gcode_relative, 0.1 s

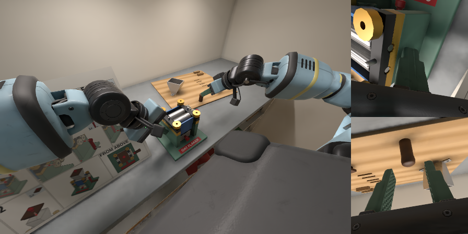R 453 -493 80, 68 -8 -73, 12 99 1, 42. L 407 -196 76, -5 -57 -82, 6 82 -57, 0. Base. Head -42 44. Camera 192 -54 385, 54 -48 -69, -67 -75 0

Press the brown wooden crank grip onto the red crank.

T1 G91 G1 X-0.4 Y-0.1 Z-0.4
T2 G91 G1 X0.0 Y0.0 Z0.0 A0.0 B0.0 C0.0 S0.2
